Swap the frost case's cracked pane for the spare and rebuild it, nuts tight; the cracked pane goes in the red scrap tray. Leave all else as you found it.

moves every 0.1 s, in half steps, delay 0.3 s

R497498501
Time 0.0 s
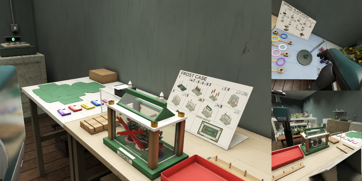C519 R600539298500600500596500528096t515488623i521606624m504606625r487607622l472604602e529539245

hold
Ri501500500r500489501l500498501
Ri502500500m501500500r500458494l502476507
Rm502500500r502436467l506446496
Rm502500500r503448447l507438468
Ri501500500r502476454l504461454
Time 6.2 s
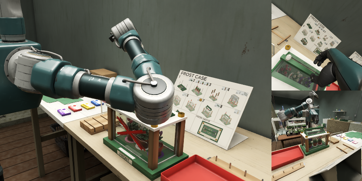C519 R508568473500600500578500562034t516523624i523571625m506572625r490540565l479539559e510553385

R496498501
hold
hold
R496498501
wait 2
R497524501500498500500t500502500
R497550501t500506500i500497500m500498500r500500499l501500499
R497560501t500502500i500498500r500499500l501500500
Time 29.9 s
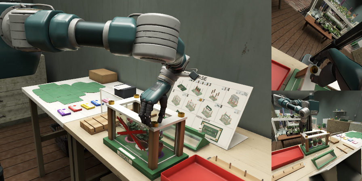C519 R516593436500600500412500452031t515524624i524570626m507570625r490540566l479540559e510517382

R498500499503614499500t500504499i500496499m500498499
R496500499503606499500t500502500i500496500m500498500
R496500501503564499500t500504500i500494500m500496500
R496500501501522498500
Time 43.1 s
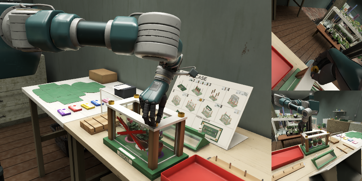C519 R517592436499600501445500417017t517531624i523562625m506564625r491541558l479540553e511517385

R496498501498386499500
R496498499499384497500
R496498499501384498500t497512496m500494497r500501499l500501499
R496498499500386500500
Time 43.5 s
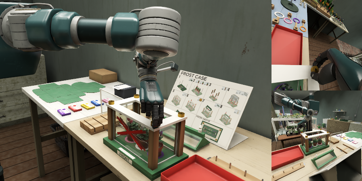C519 R517592436499600500527500404017t516531624i523562625m506564626r490542556l478541551e511514387

R496498499500386500500
R496498499501386498500
R497498497501388498500
R497498497499390497500i500497499
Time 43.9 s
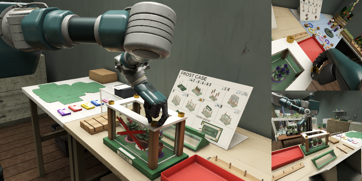C519 R516592437498600500591501458017t516530624i523561625m506563625r490543556l478542551e506513374

R499498497501400498500
R499498496503410499500
R501498496503424499500t497509498i500497500m500496499
R501498496503458499500t499502500i500499500m500498500
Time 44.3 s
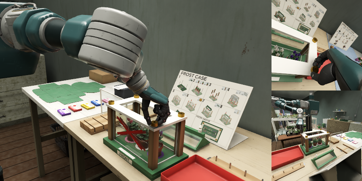C519 R516592437499600498592502539017t516530624i524562625m506563625r490543555l478542550e490516351

R503498499501498498500t500499500i499500500m500501500
R501498498500538500500t499498500i499501500
R500496500502568501500t499498499i499502499m500502499
R499496502503586499500t499498500i500502500m500503500
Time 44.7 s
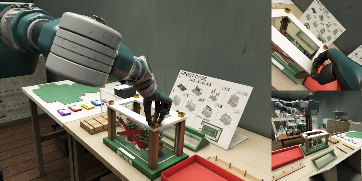C519 R516592436500600499568500574019t517530625i524563625m506564626r490543555l478542550e480518342

R497498503501600498500t499496500i500503499m500504500r500499502l500499501
R494498504500610500500t499496500i500504500r500499504l500499503
R496498505500614500500m500502500r500498508l501498506
R497498503500616500500l501499504
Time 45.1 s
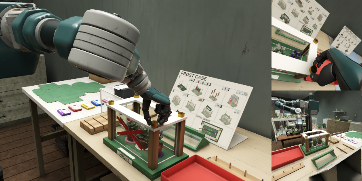C519 R516592435499600500596501530024t516527624i524565625m506567625r490543555l478542550e486517347

R496498501500616500500r500500504l501498504e545538585
R494498500500614500500r500500502l501498503
R492502499501614503500i500501500r500500502e527506564
R493500502501614503500r500500502l500500502e527460566
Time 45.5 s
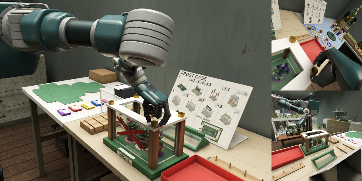C519 R517591436500600501585500447031t515523624i523569625m506569625r490540563l479540556e504516370

R495498503499614502500e520456549
R497496501499616502500r500500501
R496498499502616501500e501500498
R497500497502614501500
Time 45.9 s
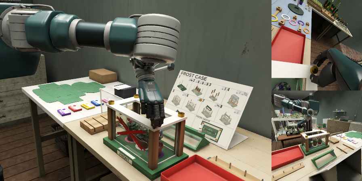C519 R516592436500600500516500401031t515523624i524570625m506569625r490540565l479538559e510518384

R498498499502614501500
R496500501502614501500
R496500501502612501500
R498498499503612499500
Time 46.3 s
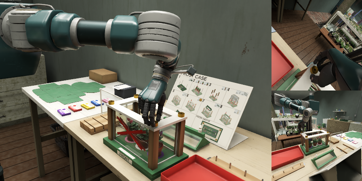C519 R516592436500600500435500424031t515523624i524570625m506569625r490540566l479539559e511516386

R496500499501614498500
R496500499500614500500t500503500i500498500m500498500
R496500501503614499500t500504499i500499500
R497500501503596499500t500501500i500501500m500499500
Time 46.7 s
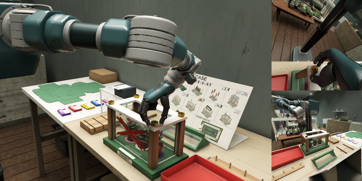C519 R517592436500600500400500500031t515523624i524570625m506569625r490540566l479539559e507518374

R496500501503550499500t500504500i500497500m500495500
hold
Rm500495500
Rt500503500i500496500m501500500
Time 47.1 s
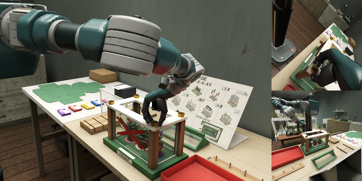C519 R516592436500600500427500568028t515526624i524569625m506568625r490540566l479539559e497518358

Rt499499500m500501500
Ri500497500
R496500499500482500500
R498500499500438500500t500505499i500499500m500497499e535498546
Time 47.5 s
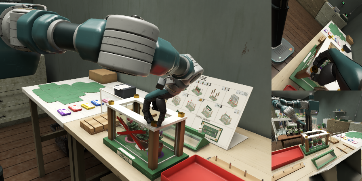C519 R516592436500600500427500569021t516529624i524565625m507565626r490540566l479539559e496518357

R497498501498400499500t501509498i500498499m500495498r500500497l500501498
R499498504498388499500t501512498i499496499m500494498l501500497
R496500501498386499500t500511497i499494498m500494498r500500497l501501497
R494498500498386499500t499511497i499493498m500494498r500500497l501501498
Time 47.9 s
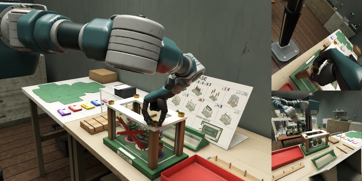C519 R516592436500600501410500543021t515529624i524564625m506565625r490540566l479539559e499518361

R494498500498386499500t499513496i499492497m500493497r500500497l501500498e527498564
R496498499498386499500i499493498l500500498
R496498499498386499500r500500497l500500498
R496498499498386499500m500494498l500500498e511484531
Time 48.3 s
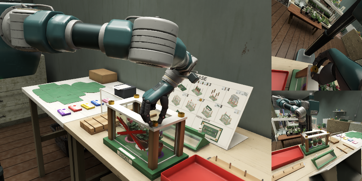C519 R516592436500600501408500460018t517530624i524564625m506563625r490540562l479540556e508519377

R496498499498386499500
R496498499498386499500t499514496r500501498l500501498
R496498499498386499500e495476490
R498498499498386499500
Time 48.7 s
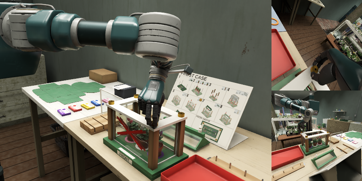C519 R516592436500600501471501404018t516530624i524563625m506563625r490540559l479540553e511517386

R498498499498388499500r499501499l500501499
R498500499500388500500
R499500497500386500500
R497500497500386500500r500501499
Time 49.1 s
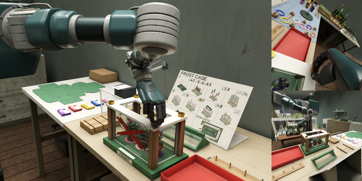C519 R516592436499600500554500416018t515530624i524563625m506563625r490541557l479541552e510512384

R499500497501388498500
R499500497501390498500
R499500497500394500500
R499500497500404500500e418514424
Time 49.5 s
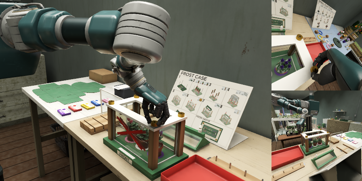C519 R516592436499600499599501486018t515530624i524563625m506563625r490542556l478542551e502513366

R501498498500414500500
R501496496502430501500
R501494496504456499500
R501492498503480499500
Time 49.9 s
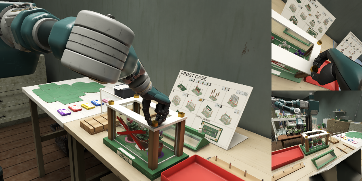C519 R516592436499600498581501558018t516531624i524563625m506563625r490542556l478542551e484517346

R501494498502494501500
hold
hold
R492476510500504500500
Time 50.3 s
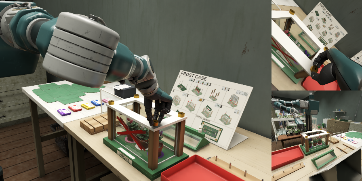C519 R516591436501600499561500579018t516531624i524564625m506564625r490542556l478542551e478518341

R483458526500508500500
R464468558502512501500
R449488584502518501500
R440498598500522500500
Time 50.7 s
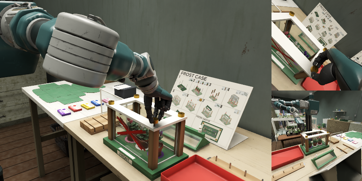C519 R515588437500600499562500579018t515531624i524563625m506564625r490542556l478542551e478518341

R439500600500522500500
R438500597502520501500e592482640
R436500597502520501500e581484656
R434500596500520500500
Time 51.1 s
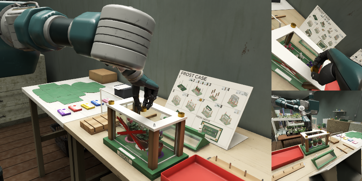C519 R504585455500600499572500570018t515531624i524563625m506564625r490542556l478542551e494514355

R437500595500520500500
R437498595502522501500
R437500595500522500500
R437500595500520500500
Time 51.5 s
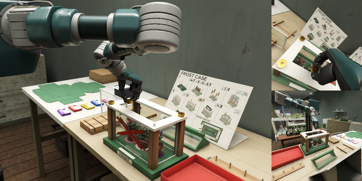C519 R492586475500600499581500558018t515531624i524563625m506564625r490542556l478542551e512512389

R435500594500520500500e475516645
R435500594500520500500
R437498595502520501500
R437498593502520501500
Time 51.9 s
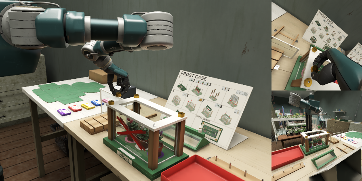C519 R479586496500600499590500544018t515531624i524563625m506564625r490542556l478542551e514516424

R437500593500520500500
R437502593500520500500
R438508591500518500500e425538587
R445530583501516498500e424560570
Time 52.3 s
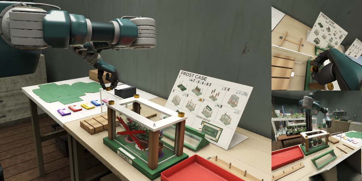C519 R466586517500600500596500530018t515531624i524563625m506564625r490542556l478542551e504520453

R454558569503516499500e426576551
R471584543502510501500e444584523
R488602517e461592497
R499612502e468596481
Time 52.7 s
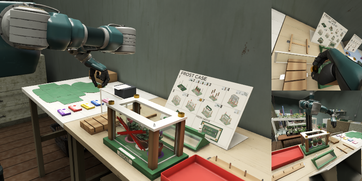C519 R453591536500600499599500516018t515531624i524563625m506564625r490542556l478542551e487528472

R503614497503500499500e470586477
R503612497e466578476
R501606496e465568478
R499580496e473546487
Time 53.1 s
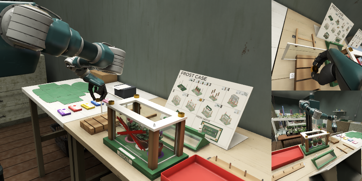C519 R450613541499600499599501513018t515531624i524563625m506564625r490542556l478542551e477547474

R501550496t500510497i499495499m500494498e484524492
R501522498t500503499i500498499m500498499
R499504497500500500500t500499500i500501500m500501500
Rt500499500i500502500m500502500
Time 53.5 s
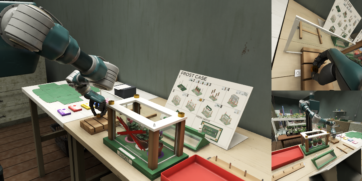C519 R450632540500600500599500512018t515531624i524563625m506564625r490542556l478542551e469561470

R501498498t500498500i500502500m500502500
Rt500498500i500503500m500503500
Rt500494500i500506500m500506500r500499501l500499501
Ri500505500r500497503
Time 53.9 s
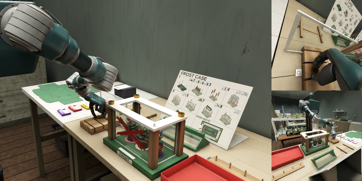C519 R450634540500600500599500512021t515529624i524565625m506565625r490542556l478542551e468562470

Rr500498506l501498505
Rm500501500l501499504
Ri499500500
Rr500500502l501498503
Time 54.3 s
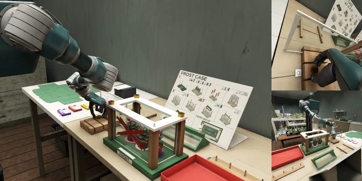C519 R451633540500600500599500512032t515524624i524571625m506571625r490540558l478541552e469562469

R501500498r500500502l501499503
Rr500500502
R499500497r500500502
Rr500500502l500500501
Rl500500501
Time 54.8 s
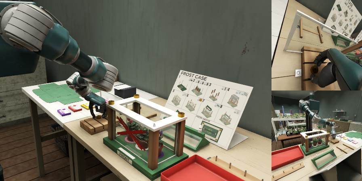C519 R451634540500600500599500512033t515523624i523571625m506572625r490540563l479538557e469562469

R498482499
R498454499
R499426497500510500500
R499408497500528500500
R496400499500546500500e497454535
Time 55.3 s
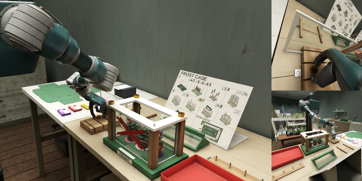C519 R451632540500600500599500512033t515523624i523571625m506572625r490540566l479539559e469561469

R496402499500558500500e491438546
R499406497500566500500e494410551
R507406492500574500500e500378551
R516408482500584500500e506368538
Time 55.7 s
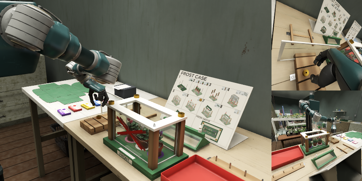C519 R451614540500600500600500493033t515523624i523571625m506572625r490540566l479539559e471554473

R537424464499592502500e520394515
R558442448499596502500e542426487
R572466436499594502500e564462460
R578486429499586502500t500499501i500501501e573492446
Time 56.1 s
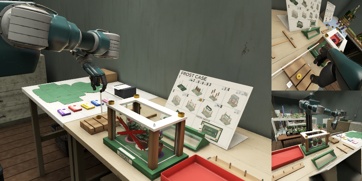C519 R453594538500600501582500442033t515523624i523571625m506572625r490540566l479539559e472531483

R582498426500580500500e577500435
R580500425500578500500t500499500e573476432
R577500427499578502500e568452430
R577498429499578502500e564464422
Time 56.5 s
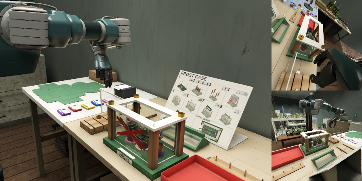C519 R465586528500600500534501406033t515523624i523571625m506572625r490540566l479539559e484521476

R578498429500578500500e561490411
R579500427500578500500e558502403
R577500427500576500500
R577498429500576500500m500501500
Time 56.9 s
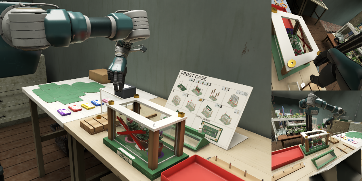C519 R485586510500600500469500405035t515522624i523572626m506572625r490540566l479539559e500514459

R574498430500576500500
R573500432500576500500
R573500432500576500500
R576498430500576500500
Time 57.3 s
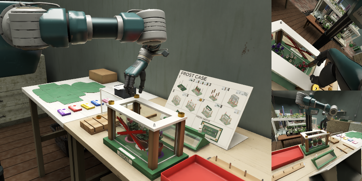C519 R503586494500600500421500439035t515522624i523572626m506572625r490540566l479539559e511514436

R577498429500576500500
R577500429500576500500
R574500430500576500500
R571500433501574498500e489496420
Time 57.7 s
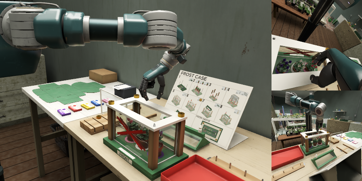C519 R520586479500600500400500492035t515522624i523572626m506572626r490540566l479539559e515515413

R561502442501566498500
R549504455501554498500
R525502477500532500500
R506500494
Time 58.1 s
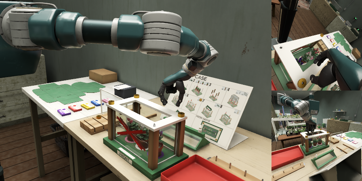C519 R537586464500600500412500548035t515522624i523572626m506572626r490540566l479539559e513515393

hold
hold
hold
hold
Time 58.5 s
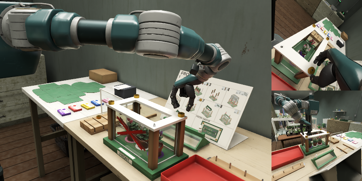C519 R544587457499600500428500570035t515522624i523572626m506572626r490540566l479539559e511515386

hold
hold
R495498503
R493498502
hold
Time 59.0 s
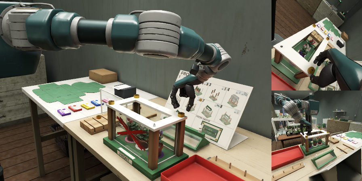C519 R544587458500600500428500569035t515522624i523572626m506572626r490540566l479539559e511515386

hold
hold
R497512501t500501500i500499499m500498500
R497524503t500503500i500497499m500497500
R497528503i500497499m500498499
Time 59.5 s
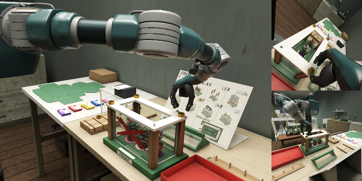C519 R543587458500600500428500569035t515522624i523572626m506572626r490540566l479539559e511515386

R496526501t501507499i500495500m500497499r500501498l500501498
R496516501t500503500i500497500m500495500r500500501l500500501
R496504501501498498500t500503500i500497500r500500501l500500501
Rt500502500i500496500m500496500
